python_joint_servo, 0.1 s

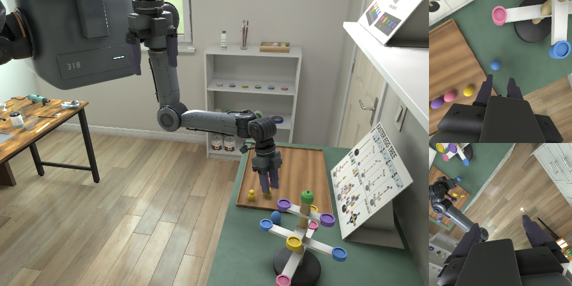R joints 149 3 -108 112 -50 49 -153, 316 55 601, 0 0 -100, 0 -100 0, 94. L joints 3 -3 28 98 -32 -85 4, 461 369 151, 24 0 -97, 0 -100 0, 34. Torso joints 765. Base. Camera 1025 -349 816, -67 56 -48, 65 76 -1
right.servo_j([2.607, 0.061, -1.884, 1.953, -0.872, 0.860, -2.668])
right.gripper.move(0.094)
left.servo_j([0.044, -0.057, 0.487, 1.706, -0.565, -1.491, 0.070])
left.gripper.move(0.034)
torso.move(0.765)
base.move(0.000, 0.000, 0.000)

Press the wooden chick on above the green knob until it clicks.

right.servo_j([2.608, 0.060, -1.884, 1.953, -0.872, 0.859, -2.668])
left.servo_j([-0.075, -0.054, 0.431, 1.798, -0.476, -1.447, 0.185])
